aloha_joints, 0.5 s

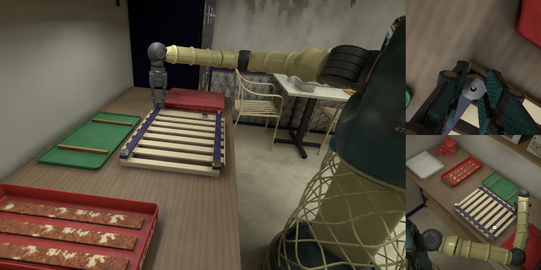R joints 116 107 70 94 82 95 110, 424 -894 65, 0 0 -100, -84 54 0, 23. Torso joints 632. Base. Camera 971 -38 457, -62 -61 -49, -73 68 8
[2.016, 1.875, 1.230, 1.649, 1.423, 1.662, 1.926, 0.21, 0.632, 0.000, 0.000, 0.000]

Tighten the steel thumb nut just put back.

[2.044, 1.878, 1.213, 1.650, 1.412, 1.673, 2.620, 0.32, 0.632, 0.000, 0.000, 0.000]
